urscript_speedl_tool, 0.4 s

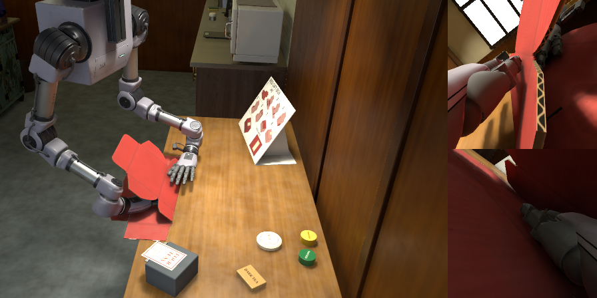R -243 1035 1326, 30 91 30, 68 -42 60, 29, tips 56 104 74, 30 143 97, 5 153 102, -20 145 97, -44 122 85. L -130 996 1472, -8 89 -44, 14 45 88, 28, tips 52 -105 74, 30 -143 97, 5 -153 102, -20 -144 98, -44 -122 85. Base. Camera 1763, 2 49 87, 100 -5 0

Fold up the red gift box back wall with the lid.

speedl(in_tool([0.000, 0.000, 0.000, 0.00, 0.00, 0.00]), a=5) # right
rq_move(217) # right
set_thumb([0.000, 0.000, 0.000]) # right
set_index([0.000, 0.000, 0.000]) # right
set_middle([0.000, 0.003, -0.001]) # right
set_ring([0.000, 0.000, 0.000]) # right
set_little([0.000, 0.000, 0.000]) # right
speedl(in_tool([-0.008, -0.003, -0.006, -0.01, 0.01, 0.01]), a=5) # left
rq_move(178) # left
set_thumb([-0.006, -0.003, 0.002]) # left
set_index([0.000, 0.000, 0.000]) # left
set_middle([0.000, 0.000, 0.000]) # left
set_ring([0.000, 0.000, 0.000]) # left
set_little([0.000, 0.000, 0.000]) # left
set_base([0.000, 0.000, 0.000])
